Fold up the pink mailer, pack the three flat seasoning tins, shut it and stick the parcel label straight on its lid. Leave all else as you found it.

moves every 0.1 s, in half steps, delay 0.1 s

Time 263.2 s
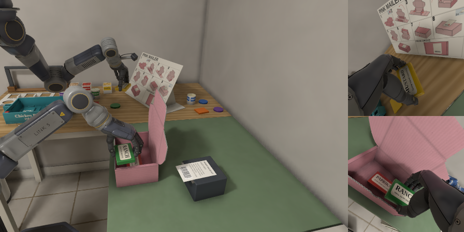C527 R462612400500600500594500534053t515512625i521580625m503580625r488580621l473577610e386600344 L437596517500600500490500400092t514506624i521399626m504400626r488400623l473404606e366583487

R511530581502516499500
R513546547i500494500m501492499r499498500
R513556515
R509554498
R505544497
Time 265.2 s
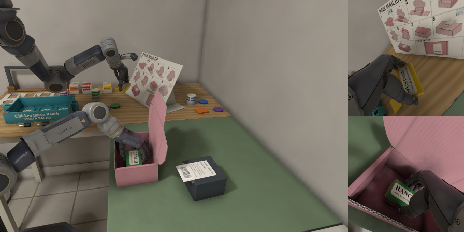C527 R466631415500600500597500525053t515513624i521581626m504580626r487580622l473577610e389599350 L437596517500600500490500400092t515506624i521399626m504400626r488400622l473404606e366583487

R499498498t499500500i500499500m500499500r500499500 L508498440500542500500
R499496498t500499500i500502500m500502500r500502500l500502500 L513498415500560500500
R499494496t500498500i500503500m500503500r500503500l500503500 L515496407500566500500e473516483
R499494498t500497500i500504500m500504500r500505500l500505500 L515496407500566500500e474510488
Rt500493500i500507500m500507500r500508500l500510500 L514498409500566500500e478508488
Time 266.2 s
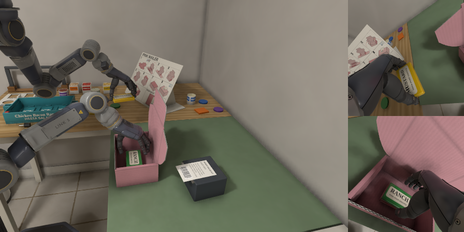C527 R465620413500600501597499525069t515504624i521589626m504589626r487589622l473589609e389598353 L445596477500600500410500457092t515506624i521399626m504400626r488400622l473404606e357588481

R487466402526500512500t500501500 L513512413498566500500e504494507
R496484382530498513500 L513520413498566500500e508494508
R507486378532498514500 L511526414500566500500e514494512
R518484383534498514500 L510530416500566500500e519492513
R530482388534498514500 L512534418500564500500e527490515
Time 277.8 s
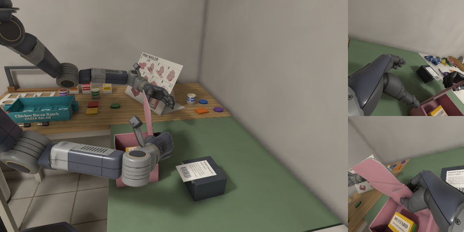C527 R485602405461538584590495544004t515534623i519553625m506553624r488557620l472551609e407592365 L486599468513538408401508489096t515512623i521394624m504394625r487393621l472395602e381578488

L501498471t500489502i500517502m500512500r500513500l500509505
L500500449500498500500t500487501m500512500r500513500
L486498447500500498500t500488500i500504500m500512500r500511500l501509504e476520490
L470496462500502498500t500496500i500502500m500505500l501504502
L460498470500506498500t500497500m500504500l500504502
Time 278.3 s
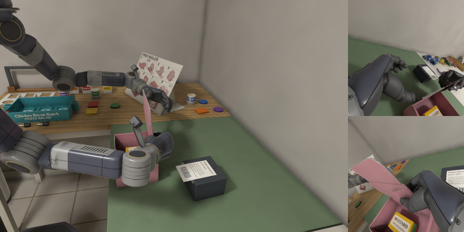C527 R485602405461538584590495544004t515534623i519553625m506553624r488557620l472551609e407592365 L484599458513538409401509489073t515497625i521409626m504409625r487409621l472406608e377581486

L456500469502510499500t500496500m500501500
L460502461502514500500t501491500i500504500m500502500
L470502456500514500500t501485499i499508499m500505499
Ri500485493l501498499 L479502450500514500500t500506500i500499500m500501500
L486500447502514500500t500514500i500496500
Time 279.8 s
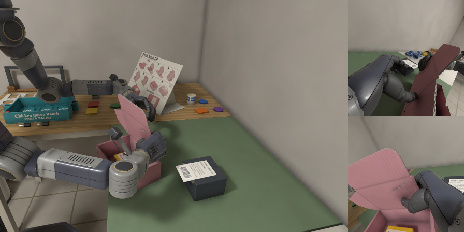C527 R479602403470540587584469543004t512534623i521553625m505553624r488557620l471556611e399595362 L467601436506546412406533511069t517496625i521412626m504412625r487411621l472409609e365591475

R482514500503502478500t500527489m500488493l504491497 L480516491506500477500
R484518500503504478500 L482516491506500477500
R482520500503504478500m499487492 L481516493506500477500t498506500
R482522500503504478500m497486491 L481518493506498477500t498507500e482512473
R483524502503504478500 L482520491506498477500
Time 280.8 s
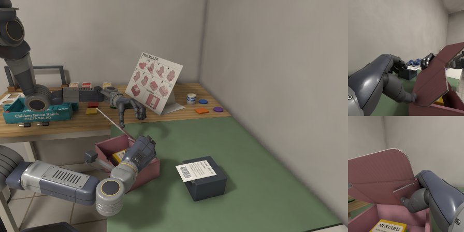C527 R473606402484539590568438539004t513534623i519553625m505554625r488558620l472557611e391598355 L458605443524551417422560515072t513499624i521412626m504412625r487411621l472409609e357596464

R500510498498504501500t505530487i500483492m500490495 L480436530533466516500t501501500
L485428509541458518500t502494501e474510455
L492426492543456519500t502492501e487506462
L497430481543456519500e501502486
Rt503530486l499494498 L503444464539460516500e514498518
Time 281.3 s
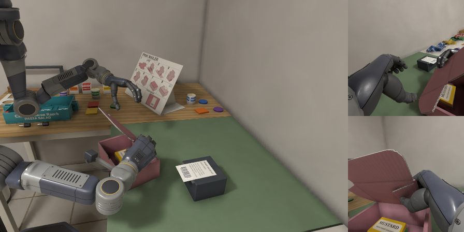C527 R473607402485540590568438539004t514534623i523552625m505554625r488557620l473556611e390598355 L455589448537579451410544503070t515497624i521412626m504412625r487411621l472409609e350598454

L508456449535464515500e532490553
L512466443532466514500e562478581
L516472442527470509500e591470576
Rm500489494 L519478441523474508500
L517480438523476508500
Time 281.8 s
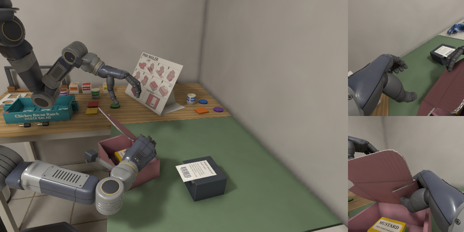C527 R473607402485540590568438539004t514534623i523552625m505554625r488557620l472556611e390598355 L458580436535593488407534486069t515495625i521412626m504412625r487411621l472409609e363594468

L521488423521478507500
L526500403517482506500
L519504422511488505500e592466461
L505502464e539482483
Rt502530486m501488493 L498502493
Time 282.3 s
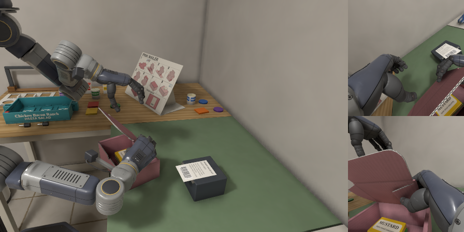C527 R473607402484540590568438539004t514534623i523552625m504554625r488557620l472556611e390598355 L464578418530595508408531475069t515495625i521412626m504412625r487411621l472409609e396583466

hold
hold
hold
Rt501530487i496483492m502487493l498495499
hold
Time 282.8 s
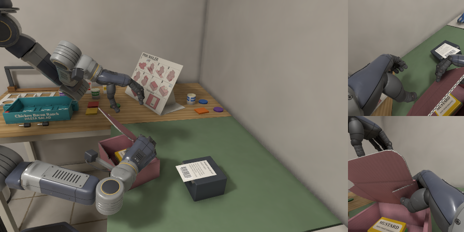C527 R473607402485540590568438539004t514534623i523552625m503554624r488557620l472556611e390598355 L463578417530595508408531475069t515495625i521412626m504412625r487411621l472409609e397583465

hold
Rt501531486i495483491m501489494
hold
hold
Rt502533484i499483492m499490495l498496498 L488502532486500497500
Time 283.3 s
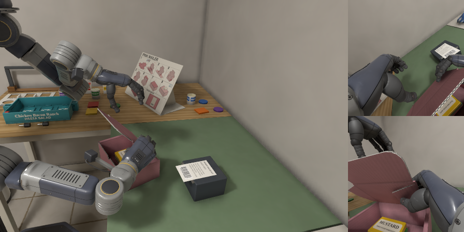C527 R473607402485540590568438539004t513534623i520552624m506553624r488557620l472556611e390598355 L463578417530595508408531476069t515495625i521412626m504412625r487411621l472409609e397583465

Rt502534483r500499500 L478502565472502495500
Rt503534483m499489494 L471500577466502494500
Rm500488493l499495499 L469498577466500494500e378544495
Ri502483492m501487493r500499500 L471500575466500494500e385536472
R500508500499502504500m502486492 L478502575466502494500
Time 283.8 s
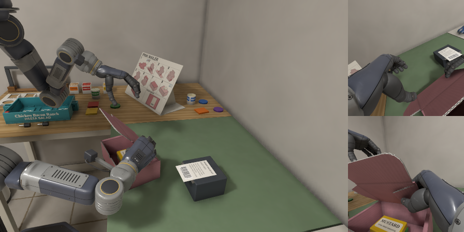C527 R473606402485540590568438539004t511534623i518552625m504554624r488557620l470556611e390598355 L456579436535592480409527468069t515495625i521412626m504412625r487411621l472409609e367595466

R505502503492502515500 L487506577466504494500
R510496509484500525500m501487493r500499500l500496499 L497512578464506495500
R514494510480500530500 L515522574462510497500
R514494512480500530500m500488494 L529530567462514497500
R516496512480502530500m497494497 L541532559463518499500
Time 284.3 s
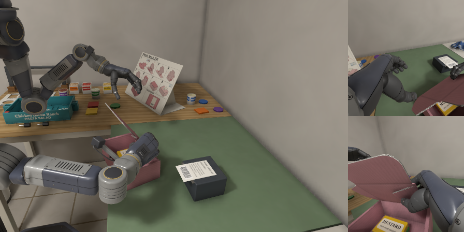C527 R475605403478547585577454545003t511533623i519551624m508553624r488556620l471556611e392597357 L457582453536579451408521467069t515495625i521412626m504412625r487411621l472409609e356597459

R516496512480502530500 L547534551465518500500
R516498512480502530500m499490495r500499500 L551534545467518500500
R516500512479500528500e536484529 L553536544467518498500
R516502512479500528500e538480530 L555536546467518498500
R514502512481502528500 L553538546469518501500
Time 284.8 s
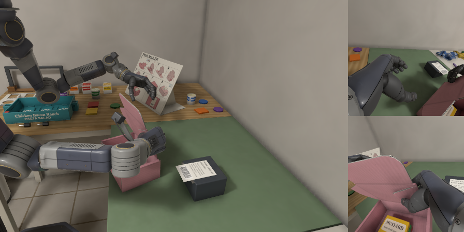C527 R479602406466555576584483551004t511534623i518551624m506553624r488556620l470556611e400594363 L471591466525559423403512478069t515495625i521412626m504412625r487411621l472409609e362591474

R506498508487504519500 L550536541471516501500
R500494502 L545532536471514499500
R494494499500510502500 L531522526480510499500
R495494497500518500500
R495496495500522500500r500498499l501497499 L498500500
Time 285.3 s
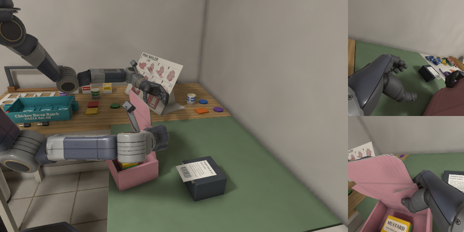C527 R481602408465557575589496545004t511534623i518552624m506553624r488556620l469555611e401593365 L482598475513538409401509489069t515495625i521412626m504412625r487411621l472409609e380581484

R495496495502522500500
R495498497502522500500 L497500497500500500500
R497500497500522500500
R496500499500522502500
R497498497500520502500
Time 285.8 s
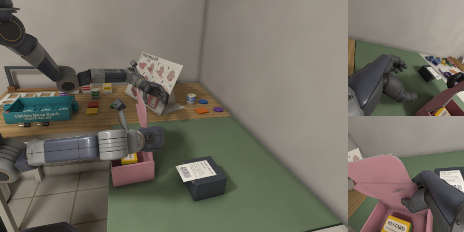C527 R481601408479556580596496528004t511534623i518552624m506553624r487555620l470555610e393596361 L482598475513538409401509489069t515495625i521412626m504412625r487411621l472409609e380581484

R497498497500514500500 L499498498
hold
hold
L499500496
R500504498m499489494r500499500l502497499 L501498480500502500500
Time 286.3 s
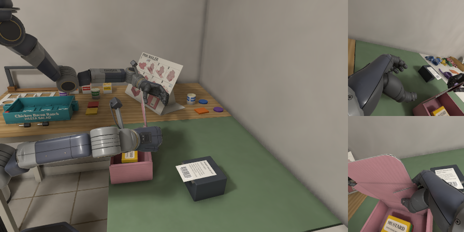C527 R481601408486556582598496520004t511534623i518552624m506553624r487555620l470555610e388598357 L482598475513538409401509489069t515495625i521412626m504412625r487411621l472409609e381581484

R499512498 L503498462500504500500
R499516498 L507498456500504502500e501504494
R499522498 L507498456500504502500e503502497
R500528500 L509500457500504500500
R500532500 L508502459500504500500
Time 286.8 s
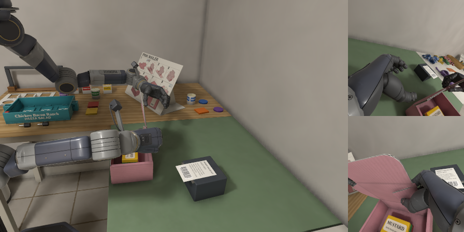C527 R481602408487555582598495520004t512533623i518551624m506553624r487555620l471555610e388598356 L483597465510538408401508493069t515495625i521412626m504412625r487411621l472409609e381582483

Rt508535483i501483491m498491496r501498500l502495498 L506502475
hold
R498526500
L500498500
hold
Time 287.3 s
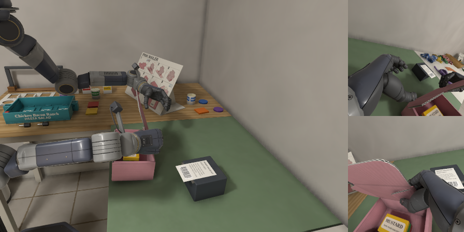C527 R481603407487555582598494520004t514532624i522550624m503553624r488556621l474555610e388598356 L484598461509538408400508494069t515495625i521412626m504412625r487411621l472409609e381583481

hold
hold
L502498500
hold
L500498500
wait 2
L485502492500502500500
L472502487500506498500
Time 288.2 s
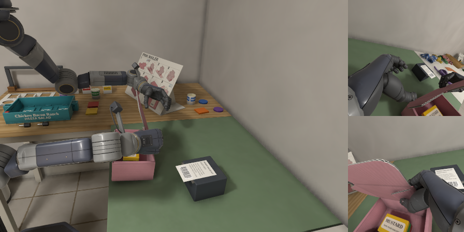C527 R481603407487555582598494520004t514532624i522550624m503553624r488556621l474555610e388598356 L484598461509538408400508494069t515495625i521412626m504412625r487411621l472409609e381583481

L469502484500508498500
L470504480502508500500
L471504476502508500500
L474504473500508500500
L477504470500508500500t501503500
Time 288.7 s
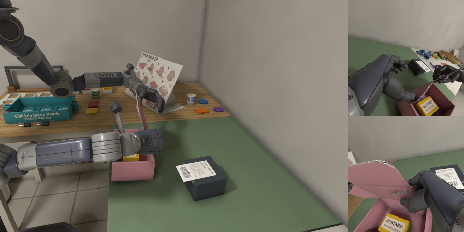C527 R481603407487555582598494520004t514532624i522549623m503553624r488556621l474555610e388598356 L476598457503539408400509500066t514493625i521412626m504412625r487411621l472409609e376586479

L480504471500508500500
Ri498485492r500497499l499495499 L488502481500506500500t502504500
hold
Lt502505500
hold
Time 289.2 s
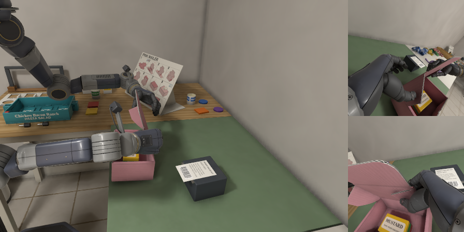C527 R481603407487555582598494520004t514532624i520550623m503553624r488556621l474555610e388598356 L472599451498539408401509506066t514493625i521412626m504412625r487411621l472409609e374588477

L499500496500500498500t502505500
L491502485502502490500t502505499
L486506472504504483500e481514485
L488506464505506487500
L495504462504508493500t501502500
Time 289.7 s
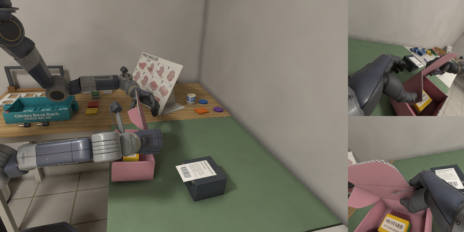C527 R481603407487555582598494520004t514532624i520550623m503553624r488555621l474555610e388598356 L470600449499541409402515508070t516496624i521412626m504412625r487411621l472409609e372589475

L502504459502510499500
L505502462502508500500t500499500
L504500476500504500500t500498500
Lt500498500
L500500498500500500500t500498501
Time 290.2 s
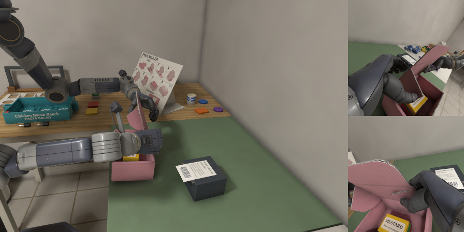C527 R481603407487555582598494520004t514532624i520550623m503553624r488555621l474555610e388598357 L470600440493543410403518516071t516497624i521412626m504412625r487411621l472409609e374590474

hold
R496522501497500503500 Lt500498501
R494516501498496501500 L498502500501500496500t500497500
R490510500499494498500 L494502499502500492500t499497500
R484506498500492492500 L488504497503498486500
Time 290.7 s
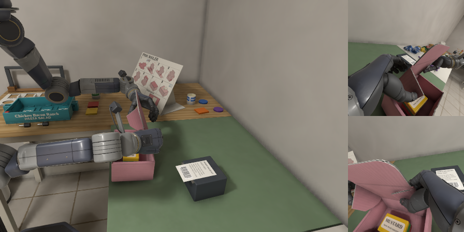C527 R481603407486556582597492522004t514532624i520550624m503553624r488555621l474554610e388598357 L470601440494544410403519516069t516496625i521412626m504412625r487411621l472409609e374590474

R478504497502492484500 L483506494503498480500
R476504496503494480500 L481506493503500478500
R476502496505496481500 L481506493505500479500
R478504497505496481500i500482491r500497499l501497499 L481510493505500479500
R478508497503498478500 L481510495503500478500
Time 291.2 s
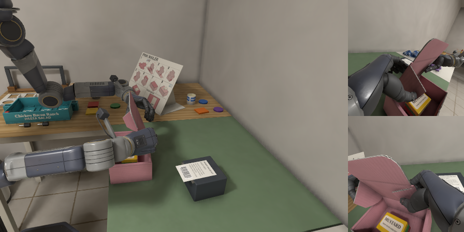C527 R476603406490556582593476527004t514533623i520552624m503553625r488554621l473552610e383599348 L466603439503547412408536517068t515495625i521412626m504412625r487411621l472409609e369593468

R480510497503500478500 L483510496503500478500
R480512497505500479500 L483512496505500479500
R482512498505500481500 L483514494505500481500
R482514498503500480500 L485514494503500480500
R482516498503500478500 L486514497503500478500
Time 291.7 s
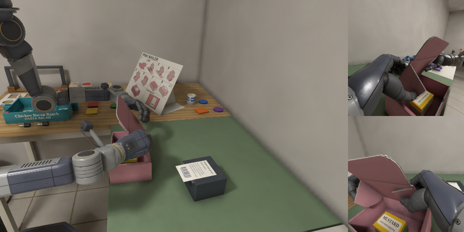C527 R472605406501553585586456526004t514533623i519552624m503553625r488554621l473552609e378599331 L462606438512549414417553519068t515494625i521412626m504412625r487411621l472409609e364596462

R484518498505500481500t505535483i500481490l502499499e493492459 L485512502505500481500t500499500
R490514498502500490500 L485504529503500488500t500499499
L484490558503498497500e498494524
Rm502490495l500499500 L482468566512488503500
L481446553524476510500t501501501
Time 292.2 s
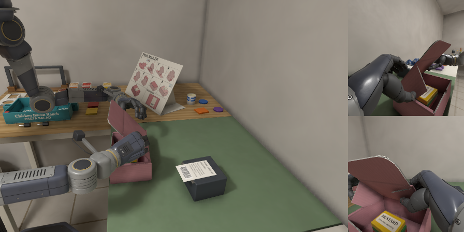C527 R470606405507550586580446525004t515533624i521552624m503553625r488554621l474552609e376598323 L458606446519551416423561520067t515493624i521412626m504412625r487411621l472409609e362596462

L483432529535466515500
L485426511541458516500
L489426493544456515500
L495428478544456515500
L503440455539458516500
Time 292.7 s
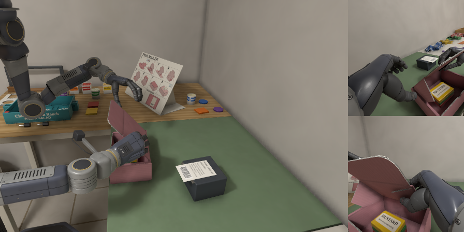C527 R470606405507550586581446525004t515533624i521552624m505553625r488554621l474553610e376598323 L455589452534579450411544508068t515494625i521412626m504412625r487411621l472409609e356599452

L507454436536462513500
L512464425534466512500
L515470421530468511500e571478573
L517476422529470509500e609462576
R497508503t503535483i499480490l502498499 L518486412523474508500t506498500e632456543
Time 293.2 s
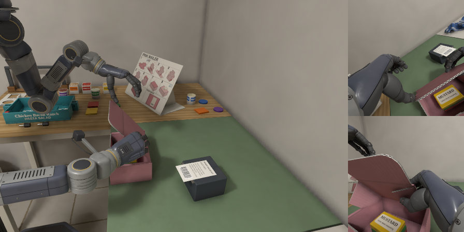C527 R471606405508550586581446524004t515534623i521552624m505553625r488554621l474553610e376598323 L458579436533594490406532490072t506498624i521412626m504412625r487411621l472409609e365597460

Rt505535483i499483492m500491495l500497499 L524500393517478504500t511494502e636456498
L523508405510484502500t519491503
L516510444t529489506
R484512533500494502500 Lt537486507
R479510536 L508510492t542484507
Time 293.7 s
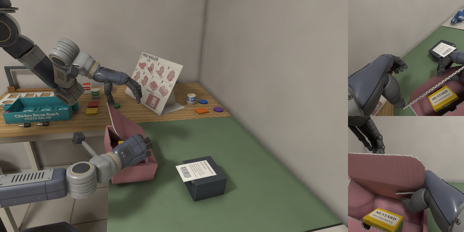C527 R473606401510550586581445523004t510535623i519553624m505555625r487558622l470558611e376598324 L461577418529595508406530483075t482501617i521412626m504412625r487411621l472409609e392587463

Lt545482506
Rt506533483i501480490r501497499l499496499 Lt513498501
Lt495507501
L499500504500498500500t491508501
Lt493505500
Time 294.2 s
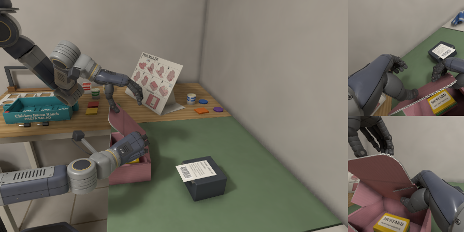C527 R470606405508550586580445525004t513535623i520554625m505554625r488555621l472553610e376598323 L462578417530595506407531481065t520492625i521412626m504412625r487411621l472409609e392587463

L499500504
hold
L498500501
Rt504533483i499479489r500498499l499499500
L496500501
R498508501500500500500 L488500499
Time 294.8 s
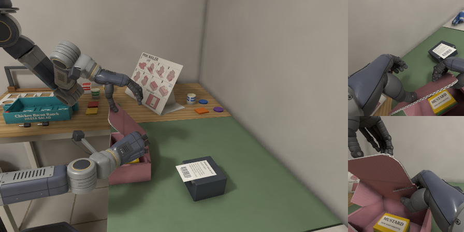C527 R470606405508550586580446525004t513535623i521554625m505554625r488555621l472554610e376598323 L462579418530595506407531481068t515495625i521412626m504412625r487411621l472409609e392587463

R496510501501500496500 L479504495500502500500
R496510501501500494500 L471514493
R496510501501500494500 L466524494
R496510501501500494500 L464536495
R496508499501500494500t503535483i498481490m500491496r500499500l498498499 L464544495
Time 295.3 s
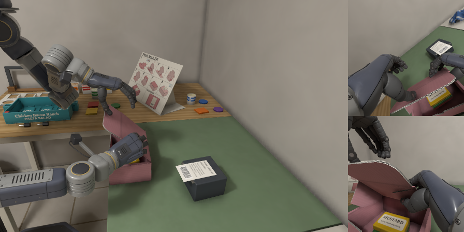C527 R469608405510549586577441524004t513534623i522552624m505554624r488555621l472554610e376598322 L455582417530595506407531481065t516492625i521412626m504412625r487411621l472409609e386591461

R498506500501500494500 L468548494t499504500e426526484
R499502498503500497500i498483492l499496499 L474550496t498505500e419524478
R499500498502500499500 L484546498503500497500t497507499e412522466
R498498500502500499500 L492536498504500493500t496509499e424514473
R498498500 L496532499502500490500t496509499
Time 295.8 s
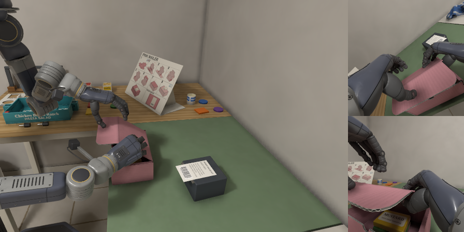C527 R469609405513548587573436524004t511532623i522550624m505553624r488556621l471556611e375597322 L449595415533594507408534481065t516491624i521412626m504412625r487411621l472409609e362598454

R498498500500500500500 L502534500503500488500t496509499
R498500500500500498500 L508536502503500488500
L514534503502500490500
R498500500500500498500t506537482i497484491m500493497 L515530506501500494500
R496500499 L509520504t500501500
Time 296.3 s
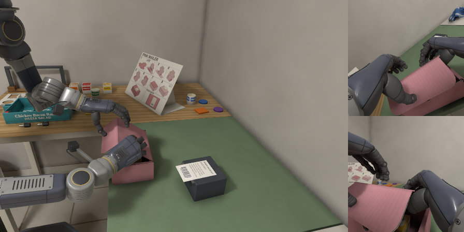C527 R469609405514547587572435523004t511532623i522550624m505553625r488556621l471555611e374598322 L451602415541591508411541482072t513499624i521412626m504412625r487411621l472409609e361596463

hold
L501504502t501499501
Lt502498501
Lt502495501i500502500m500503500r500504500l500504501
Rt507537481l500496499 L503506503t502487501i500510500m500511500r500512500l500511501
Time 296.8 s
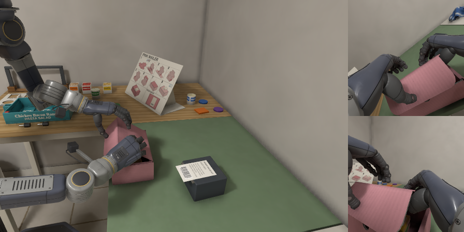C527 R468610405514546587571434523004t511533623i520550624m505554625r488556622l471555611e374598322 L452603416541591508411542482072t513499624i521412626m504412625r487411621l472410609e361596464

L505510503t502487500i500511500l500505500
L505512503502496500500t502488500i500504500m500505500r500505500l500503499
L506512501t502499500i500501500m500501500r500502500l500502500
L506510501500498500500t502496500i500503499m500503499r500506500l500509500
L507510504500498500500t502494500i500505499
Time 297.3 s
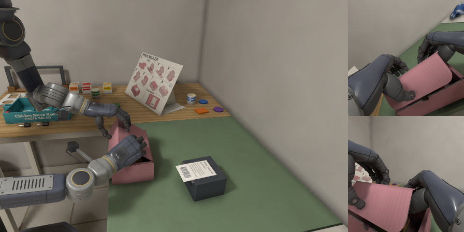C527 R468609405515547587571434523004t511533623i520551624m505554625r488556622l471555611e374598322 L453605416540591509411541481055t513491624i521421626m504422626r487422621l472419609e361596463

L507512504500496500500
L506512501l500501500
L504510501
hold
hold
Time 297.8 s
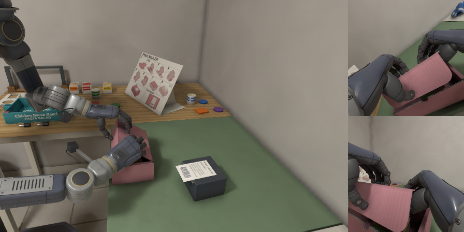C527 R468609405515547587571434523004t511533623i520551624m505554625r488556622l471556611e374597322 L454607416540591509411541479050t513490624i521425625m504424625r487427621l472426609e360596462

hold
Rt506531487i499486493m500493497l501497499
R499500498t502512497i500495498m500497499r500499500l500499500
Rt500499500i501501500m500501500r500501500l500501500
R499500496t500498500i501502500m500502500r500502500l500502500 Lt503495500
Rt500498499i500503500m500503500r500504500l499505500
R499500494t500497499i500504500m500504500r500504500l500504500 Lt503492500i500504500m500504500l500503500
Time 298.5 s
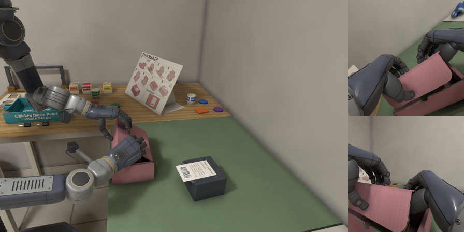C527 R468610404514547587572434523011t510529623i520554624m505557625r488559622l472559611e374597322 L454607416540591509411541479050t514490624i521425625m504424625r487427621l472426609e360596462

R503500478t503492500i500513501m500512500r500509500l501514498 Lt502492500
R508498459498500500500t505493501m499510500r500508500l501513499
R509498445492500498500t505495501i501509500m499507500r500506500l501508499 Li500504500
R509496438484500496500t504498501i501504500l500501499e497496481
R508486432477500494500t502501500e497492470 Lt501493500
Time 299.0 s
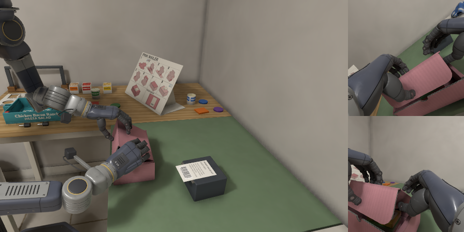C527 R470610395515550585571435526032t515520624i521567625m504568625r488568622l473572610e373597321 L454607416540591509411541479049t514489624i521425625m504425625r487427621l472429609e360596462

R507470430473500493500t500504500e500490467 Lr500501500
R505452427470500495500t499505500e502488459
R502442433470500495500e507486456 Lt500495500i500502500
R502460459481500495500e505490470 Lt500496500m500502500
R501486488 Lt500497500i500501500
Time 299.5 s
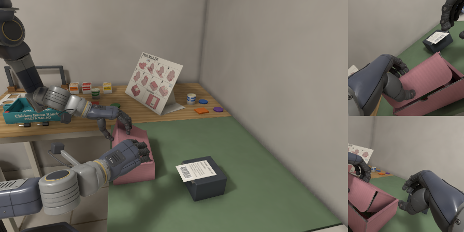C527 R473600375518569570568440542028t515525624i521568625m504568625r488569622l472571609e373594311 L454607416540591509411541479048t514489625i521426626m504426625r487428621l472429609e361596462

Lt500498500
Lm500501500
R498498501 Lt500496500
Lt500493500i500502500
Lt500491499i500503499m500502499
L501500502
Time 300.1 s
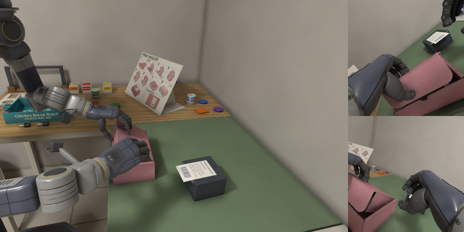C527 R473599375518570569568440543028t515525624i521568625m504568625r488569622l472571609e374594310 L454607416540591509411541479049t514490625i521426626m504426625r487428621l472429609e360596462

L503500503t500491499i500504499m500504499l500502500
L503498503m500504500r500501500
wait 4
L500500502
hold
hold
L500500502t499493500
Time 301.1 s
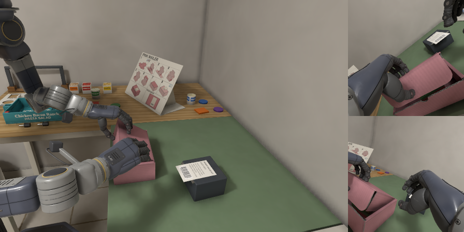C527 R473599375518570569567440543028t515525624i521568625m504568625r488569622l472571609e374594310 L455607416540591509411541479046t514488624i521427625m504427625r488428621l472431609e360597461

hold
hold
L500500500
hold
L500500502
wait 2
